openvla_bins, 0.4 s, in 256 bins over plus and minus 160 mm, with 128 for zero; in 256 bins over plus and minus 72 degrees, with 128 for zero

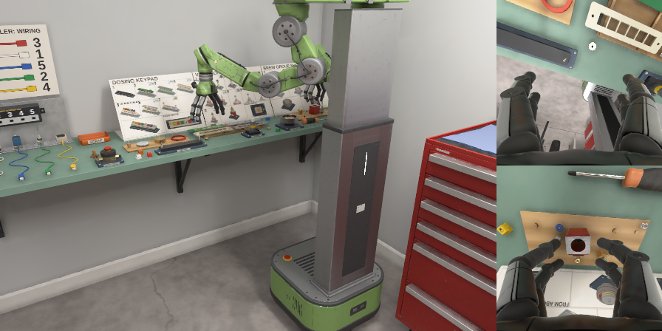R 374 -373 2145, 1 93 37, -81 22 -55, 54, tips 18 -35 147, 18 35 147, -18 34 146, -18 -35 147. L -177 -222 1669, 1 93 37, 67 -28 68, 126, tips 18 74 147, 18 -74 147, -18 -74 147, -18 74 147. Base. Camera 1407, -1 -93 -38

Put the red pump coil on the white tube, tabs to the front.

130 133 131 129 128 128 110 128 128 128 128 128 128 128 128 128 128 128 128 128 128 128 128 128 128 255 128 128 128 128 128 128 128 128 128 128 128 128 128 128 128
